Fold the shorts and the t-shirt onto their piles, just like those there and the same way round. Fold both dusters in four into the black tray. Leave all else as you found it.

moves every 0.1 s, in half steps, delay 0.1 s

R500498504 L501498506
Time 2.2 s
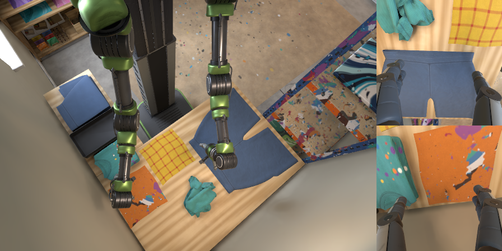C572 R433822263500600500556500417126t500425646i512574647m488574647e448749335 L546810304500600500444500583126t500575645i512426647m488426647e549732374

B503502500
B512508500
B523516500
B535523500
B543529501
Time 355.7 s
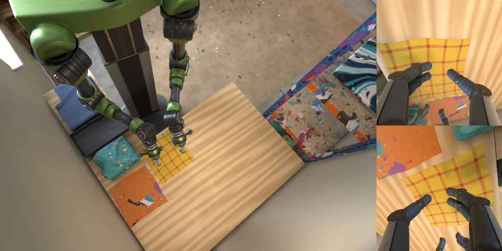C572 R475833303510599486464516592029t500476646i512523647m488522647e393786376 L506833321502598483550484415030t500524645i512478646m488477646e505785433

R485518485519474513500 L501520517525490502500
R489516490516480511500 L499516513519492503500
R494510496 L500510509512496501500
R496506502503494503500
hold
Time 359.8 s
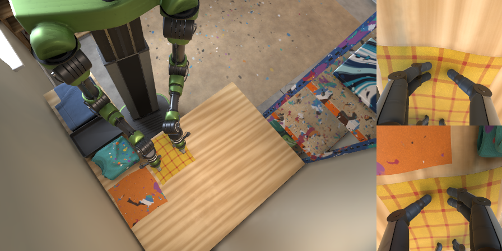C572 R472850299501600501444500583030t500476645i512523646m488523647e400786372 L505850325500600500560500420030t500524645i512478646m488477646e504786425

hold
hold
hold
R502502504 L501502502
R503506503 L503506501
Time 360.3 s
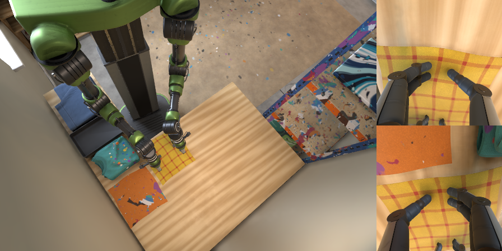C572 R472850299501600501444500583030t500476645i512523647m488523647e400787372 L505850325500600500560500420030t500525645i512477647m488477646e504786425

R503508501 L503508501
R503510501 L503510501
L501512502
L501510502
R502508504
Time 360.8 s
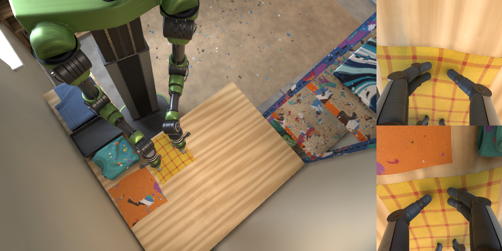C572 R472850299501600501444500583030t500476645i512523646m488523647e400786372 L505850324500600500560500420030t500524645i512477646m488477646e504786425

Ri500499500 L503508501m500500501
Lt500500501
hold
Rt500499501
Ri500499501 L502508504
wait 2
Rt500498500
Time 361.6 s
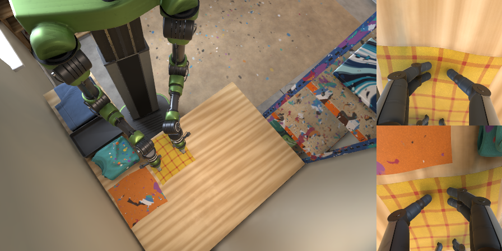C572 R472850299501600501444500583029t500476646i512523647m488523647e400787372 L505850324500600500560500420030t500524646i512477646m488477647e504786425

Lt500501500
Rt500504500i500495500m500496500 Lt500495500i500504500m500505500
Rt500505500m500495500 Li500505500
Ri500495500m500495500 Lm500505500
Rt500505500i500495500m500495500 Lt500495500i500505500m500505500
Rt500505500i500495500m500495500 Lt500495500i500505500m500505500
Rt500505500i500495500m500495500 Lt500495500i500505500m500505500
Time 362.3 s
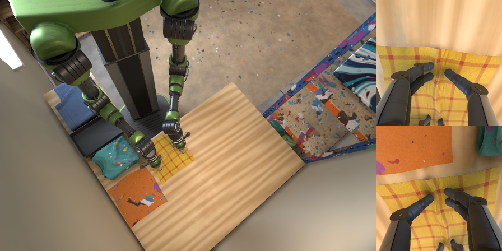C572 R472850299501600501444500583019t500481645i512517646m488517647e400787372 L505850324500600500560500420019t500518646i512483646m488483647e504786425

Rt500505500i500495500m500495500 Lt500495500i500505500m500505500
Rt500505500i500495500m500495500 Lt500495500i500505500m500505500
Rt500505500i500495500m500494500 Lt500495500i500505500m500505500
Rt500505500i500495500m500494500 Lt500496500i500505500m500505500
Rt500505500i500495500m500494500 Lt500496500i500505500m500505500
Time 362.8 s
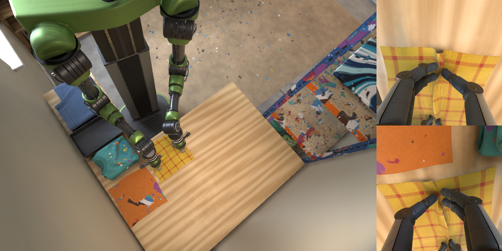C572 R472850299502600501444500583005t500488645i512511646m488511647e400787372 L505850324500600500560500420004t500511645i512490646m488490646e504786425

Rt500504500i500495500m500494500 Lt500496500i500505500m500505500
Rt500504500i500495500m500494500 Lt500496500i500505500m500505500
Rt500505500i500495500m500494500 Lt500501500i500505500m500505500
Ri500495500m500494499 Li500506500m500506500
Rt500503500i500495500 Lt500500499i500507499m500501499
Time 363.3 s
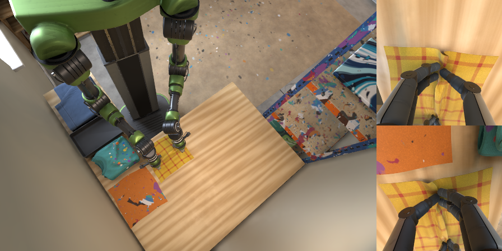C572 R472850299502600501444500583000t500493646i512505647m488504647e400786372 L505850324500600500560500420000t500510646i512494647m488493647e504786425

Rt500510495i500492496m500491495 Lt500489495i500507496m500508496
Rt500520489i500485492m500483491 Lt500479490i500513492m500514492
R501508502t500527483i500479488m500477487 Lt500472484i500519489m500521489
Ri500480489 L503506503
R499508503 L503506503i500519490
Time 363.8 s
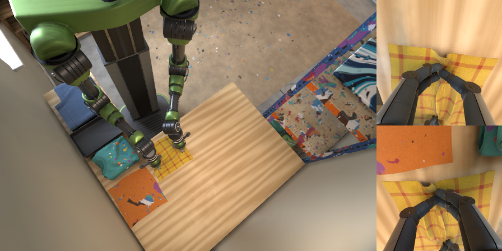C572 R472850299502600501444500583000t500495645i512501646m488502647e400787372 L505850324500600500560500420000t500507644i512496646m488495646e504786425

Rt500524485i500483490 Lt500476486m500519490
L503508503
hold
hold
R500510504
hold
hold
hold
R499508503
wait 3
R500510504
hold
hold
R499504503 L503504503
R499498503 L503498503
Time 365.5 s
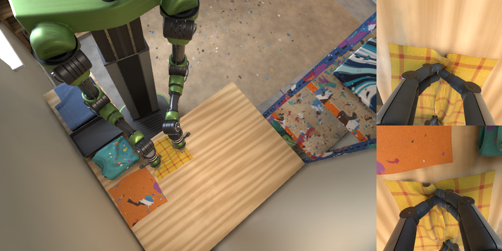C572 R472850299502600501444500583000t500495644i512500645m488502647e400786372 L505850324500600500560500420000t500507644i512496646m488495646e504786425

R499490503498500501500 L503490503497500499500
R500482504 L504480505
R502476504497502499500 L502474505
R502472504t500521487m500482490 L502470504497500499500
R502470504497502499500 L501472502
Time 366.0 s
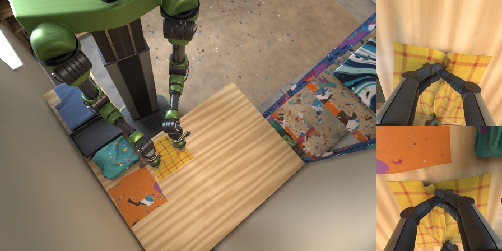C572 R472847299502600500444501583000t500498643i512500645m488499646e400787373 L506847325501600499560499420000t500507644i512496646m488495646e504786426

R501470502 L501472502497500499500
R502472504 L501472502
R503474501498502501500 L501472502497500499500
R503478503 L502476504
R502482504 L502482504
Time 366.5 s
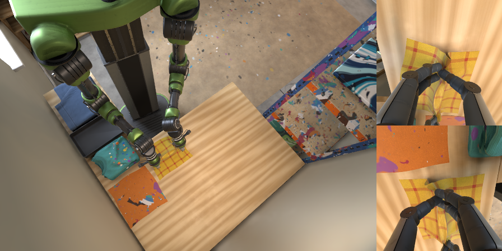C572 R472840299502600499445502584000t500498643i512500645m488499646e399786373 L505840324501600497560497420000t500507644i512496646m488495646e505786427

R502490504
hold
R501500502
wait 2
R502494504499500498500 L503494501
R502484504 L503484501499500498500
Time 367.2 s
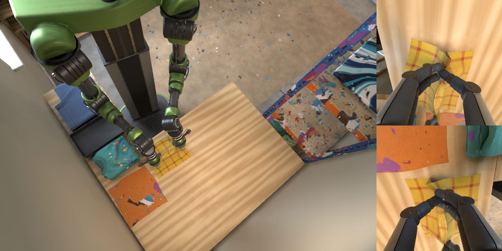C572 R472838299502600499446502584000t500498643i512500645m488499646e399786373 L505838325502600497560497420000t500507644i512496646m488495646e505786427

R502470504497502499500 L503472501497500499500
R501462502497502499500 L502462504
R503456501497502497500 L502456504497502499500
R502454504 L503454503
R503452503497502497500 L504454500497502497500
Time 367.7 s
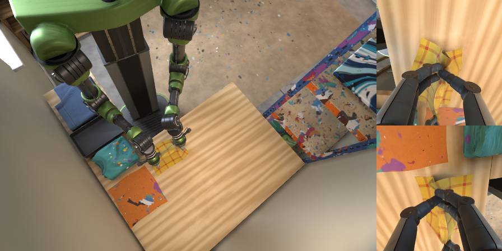C572 R472832299504600497446504584000t500498643i512500645m488499646e399786374 L505832324502600496560496420000t500507644i512496646m488495646e505786427

R503452501 L504454500
R504452500497502497500 L504454500497500497500
R504454500497502497500 L505454498497500497500
R505454498494504496500 L509456496496502495500
R508458494494504496500 L514458492494502496500
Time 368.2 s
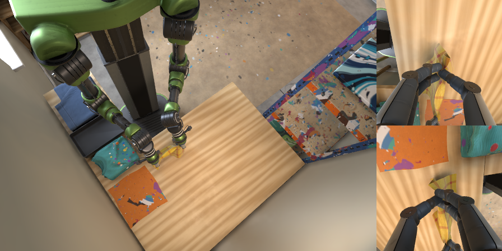C572 R472822299506600495448507585000t500498643i512500645m488499646e399786373 L506822324504600494559493420000t500507644i512496646m488495646e505786427

R516464486493504494500 L519464485493504494500
R522472481493502494500 L527472477493502494500
R528482474491502495500 L532482473493502494500
R530488474 L535488471493502494500
R531490471494502496500 L534492469494502496500
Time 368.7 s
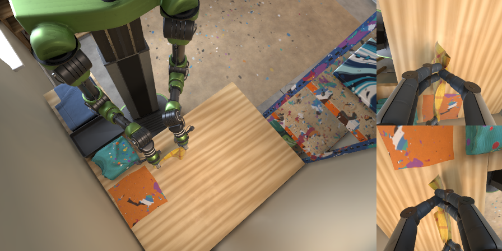C572 R475815295509599490450513586000t500498643i512500645m488499646e401787371 L510815320507599489558487419000t500507644i512496646m488495646e504786424

R531490471494500496500 L534492469494502496500
R533494470494500496500 L534494469494502496500
R533494470494500496500 L534494469494502496500
R533496472495502498500 L536496468494502496500
R532498473495502498500 L534498469
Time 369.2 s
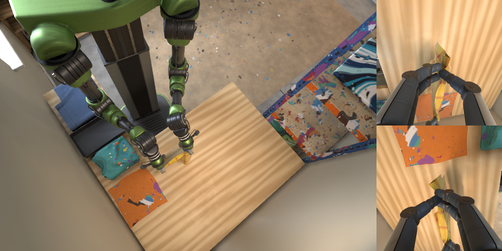C572 R482813288512598486451518585000t500498643i512500645m488499646e407787366 L517813313510598485556482419000t500507644i512496646m488495646e504787419

R527500477 L530500474497502497500
R520500482497500497500 L523500479
R513500490 L515502489
hold
L503500503
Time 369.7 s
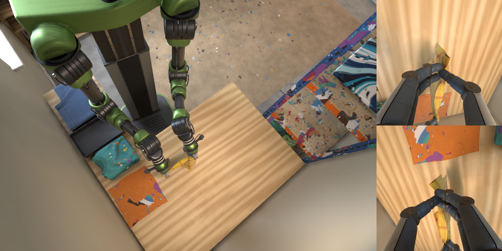C572 R487812283513598483452521585000t500498643i512500645m488499646e411786363 L522813307511598483555479419000t500507644i512496646m488495646e504787415

hold
hold
hold
hold
hold
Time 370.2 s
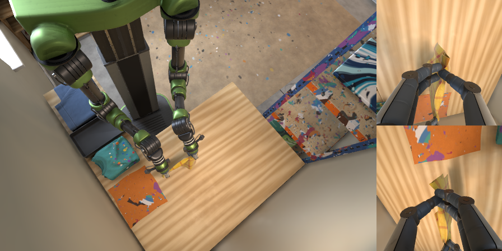C572 R487812283514598483452521585000t500498643i512500645m488499646e411786363 L523812307512598483555479419000t500507644i512496646m488495646e504787415

hold
hold
hold
hold
hold
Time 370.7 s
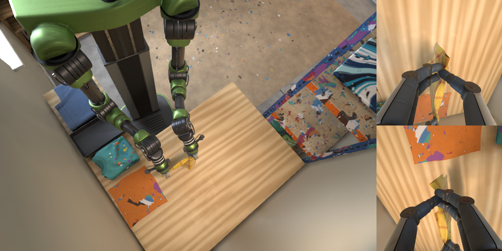C572 R487812283514598483452521585000t500498643i512500645m488499646e411786363 L523812307512598483555479419000t500507644i512496646m488495646e504787415

hold
R502508504 L502508504497500499500
R502516504497500499500 L502514504
R500526504 L502526504497500497500
R500534504497500497500 L502534504497500497500
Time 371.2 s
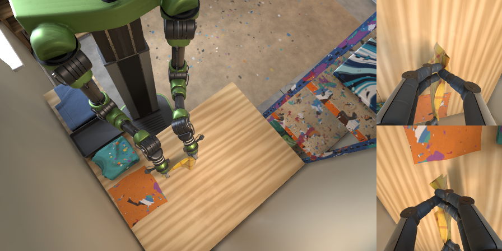C572 R487813283514598483452522585000t500498643i512500645m488499646e411786363 L522813307512598482555478419000t500507644i512496646m488495646e504787415

R500538504497502497500 L500540504494500496500
R498542505494502496500 L499540507494500496500
R497540508491500495500 L498540510491500495500
R495540513490500493500 L495538513490500493500
R491536519489500494500 L491536519488500492500
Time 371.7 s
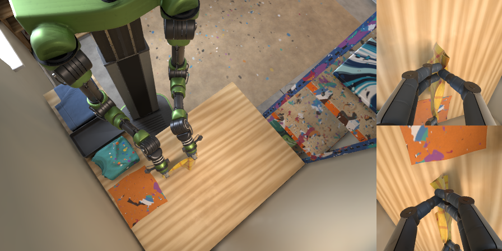C572 R487821283516597480453525584000t500498643i512500645m488499646e407787366 L522820307514597479554474420000t500507644i512496646m488495646e503787420

R487534525489500494500 L488532523488500492500
R485530526489500494500 L485532526490500493500
R484530527490500491500 L485530526490500493500
R485530526490500491500 L485532526490500493500
R485532526490502491500 L485532526488500492500
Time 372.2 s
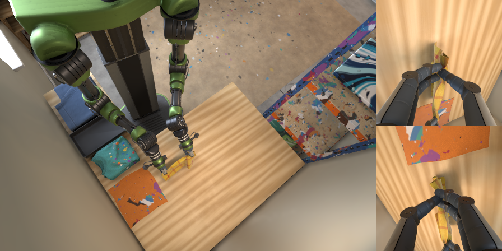C572 R484827287520594472454534582000t500498643i512500645m488499646e400787372 L519827311520594471553465422000t500507644i512496646m488495646e504786428

R486532528489502494500 L487532525488500492500
R486532528490502493500 L488532527489500494500
R484532529490500493500 L485530526489500494500
R485530526490500493500 L486530528490500493500
R484532529489500494500 L484530527490500491500
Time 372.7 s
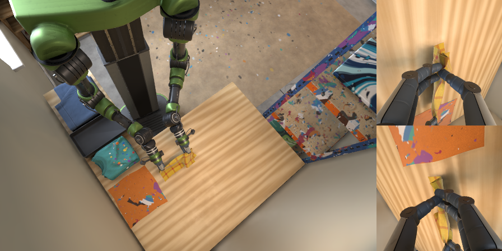C572 R481833292525590465457543580000t500498643i512500645m488499646e392785377 L516833316524590464551457426000t500507644i512496646m488495646e506785436

R484530529488500492500 L486530528490500493500
R483530532490500491500 L484530529489500494500
R483528530490500491500 L484528529489500494500
R485528531490500493500 L484528529488500492500
R483528532489500494500 L484526529490500491500
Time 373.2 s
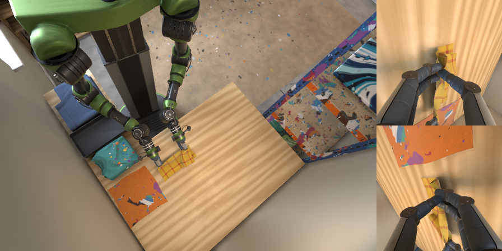C572 R477839297530586458460551576000t500498643i512500645m488499646e385784381 L513839321529586457548449429000t500507644i512496646m488495646e509783441

R483526532489502494500 L484526529490500493500
R481526531490502493500 L483524530490500493500
R481522531490502493500 L483522530490500493500
R481520531492500493500 L482522532491500495500
R482518532493500494500 L482520532491500495500
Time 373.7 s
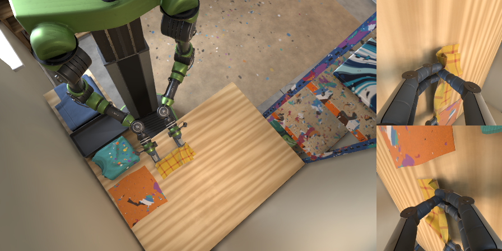C572 R473844303534581452463558572000t500498643i512500645m488499646e378782382 L509844327533581451545441433000t500507644i512496646m488495646e514782443

R482518532493500494500 L482520532493500494500
R484514529494500496500 L486516528494500496500
R488510523494500496500 L490512522495500498500
L495506513
hold
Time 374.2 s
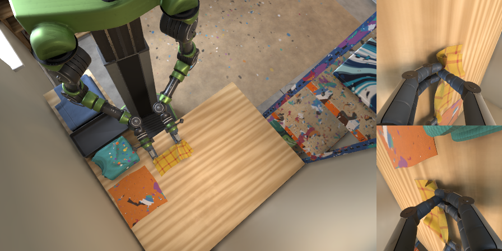C572 R470847309537577448465563569000t500498643i512500645m488499646e373780382 L505847333536577447543436436000t500507644i512496646m488495646e519782443

R502502504
hold
R502500504
hold
R500500504501500502500 L500502504503500501500
R498502510506500504500 L497504508506500504500
R495502513510500507500 L495504513511500506500
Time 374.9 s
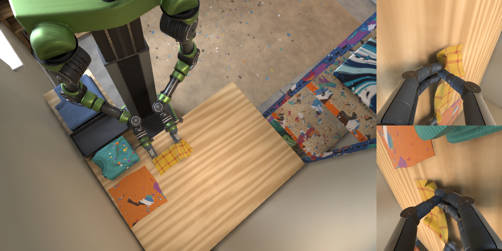C572 R469847310537577448465564569000t500498643i512500645m488499646e372780382 L504847333536577447543436437000t500507644i512496646m488495646e519782443

R494502516510500509500 L494504516512500508500
R495502513510500507500 L495504513511500506500
R498500510
R501500506503500503500 L500502504
hold
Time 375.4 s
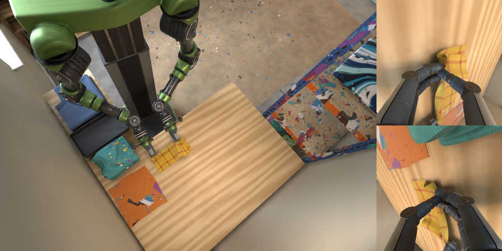C572 R468848312534582453463557573000t500498643i512500645m488499646e371779382 L503848336533582453545442432000t500507644i512496646m488495646e520781444

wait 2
Ri500484491 Lt500477487i500518490
Rt500513492i500491494m500490493 Lt500485491i500511493m500512493
Rt500497499i500506499m500506499 Lt500499498i500497498m500498498
Rt500486502i500515501m500516501 Lt500510501i500488500m500489500
Rt500485502i500515502m500515501 Lt500513502i500486501m500487501
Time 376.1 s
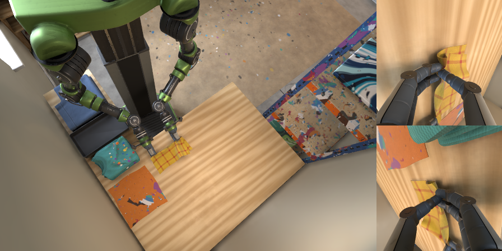C572 R468848312533582453462557573000t500496643i512503645m488502645e371779382 L503848336533582453546443432000t500506643i512495645m488494645e520781444

R503502501m500513501 Lt500513503i500487502m500488502
Rm500507501 Lt500506501i500494501m500494501
Ri500503500 Lt500501500i500499500m500499500
Lt500499500i500501500
hold
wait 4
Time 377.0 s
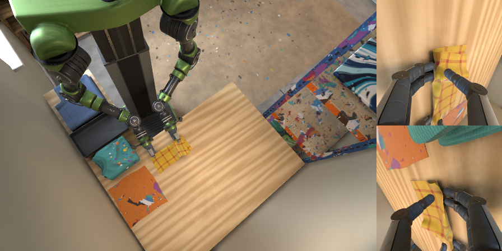C572 R468848312533582453462557573018t500482645i512517646m488517647e371779382 L503848336533582453546443432018t500518646i512483646m488483646e520781444

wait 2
R499500507503500503500 L500502504502500504500
R496500511507500506500 L496502511507500506500
R492500517513500510500 L493502514513500510500
R489502520516500512500 L490502517516500512500
R489502520519498513500 L490502517520500515500
R492500517520498515500 L492502517521500517500
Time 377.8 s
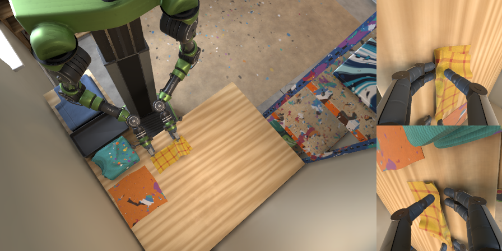C572 R466848314529586459460550577018t500482645i512517646m488517647e370779383 L501848338529586458548449429018t500518646i512483646m488483646e520781445

R496498511520498515500 L498498510521500517500
R501492506520498515500 L500492504520500515500
R503484503519500513500 L504484500519500513500
R504474500516500512500 L504474498518500512500
R506468499515500509500 L505468496515500509500
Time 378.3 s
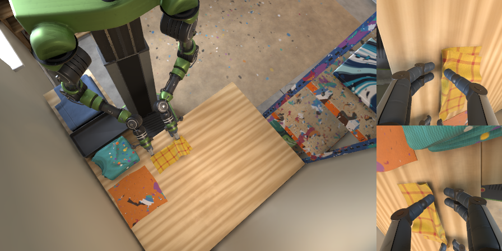C572 R464847316520594472455535582018t500482645i512517646m488517647e372780384 L500847340519594471553466422018t500518646i512483646m488483646e518781447

R506466499512498508500 L505466496512500508500
R505466498510498507500 L506466495510502507500
R505468498510498507500 L506468495508502507500
R507472497507500506500 L506472495507500506500
R506478499506500504500 L507480497506500504500
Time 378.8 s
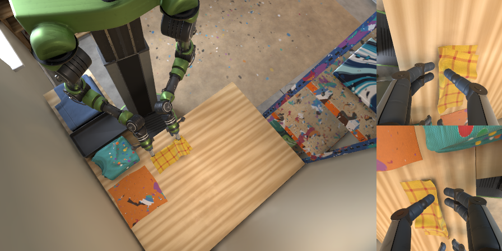C572 R465840316515597480452524584018t500482645i512517646m488517647e376781385 L500840339513597480554476419018t500518646i512483646m488483646e514781447

R504488500503500503500 L505488498
hold
hold
hold
L503502497t500504500i500496500m500496500
R503502503 L504504489501500502500t500506500i500494500m500494500
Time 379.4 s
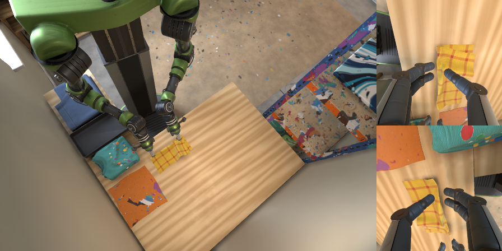C572 R465837315513598483452521585018t500482645i512517646m488517647e378781384 L501837339511598483554479419018t500518646i512483646m488483646e513782446

L504504479
L503504472503500503500
L503502468503500503500
L505504467505500502500
L504504465503500503500
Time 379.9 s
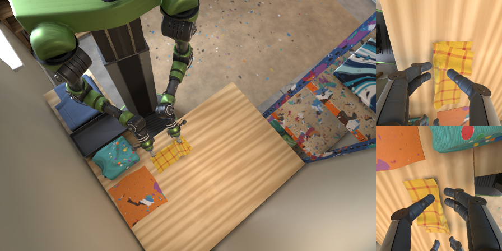C572 R466837315513598483452521585018t500482645i512517646m488517647e378782384 L501837334510598484555481418030t500524646i512477647m488477646e510783442

L504504465503498503500
L502504466503498503500
L502504466503500503500
L503504468503500503500
L505504467504500505500
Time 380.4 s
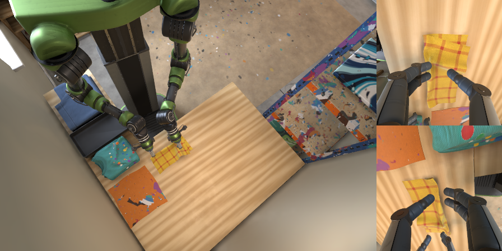C572 R466837315513598483452521585018t500482645i512517646m488517647e378782384 L501838327508599487556485418030t500524646i512477647m488477646e507785434

L505504467506500504500
L502506466506500504500
L504508465506500504500
L503510468506500504500
L507512471509500505500
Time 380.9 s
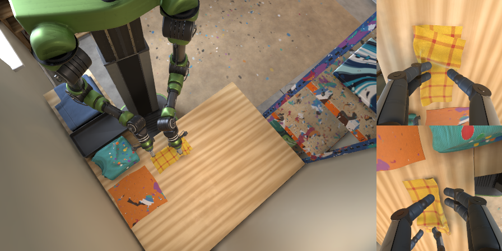C572 R466837315513598483452521585018t500482645i512517646m488517647e378782384 L502839320506599491556489418030t500524646i512477647m488477646e505786425

L509518476510500507500
L511526484510500507500
L511530491508500507500
L513532499507500506500
L515532504
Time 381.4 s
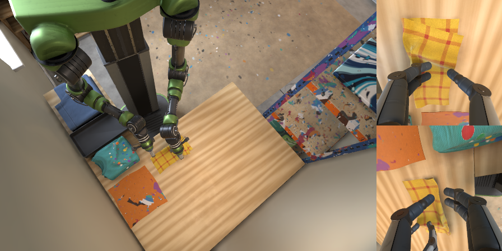C572 R466837315513598483452521585018t500482645i512517646m488517647e378782384 L503842315502600498556497417030t500524646i512477647m488477646e504787417

L518528512
L523526516
L526516519
L529510520
L529506520
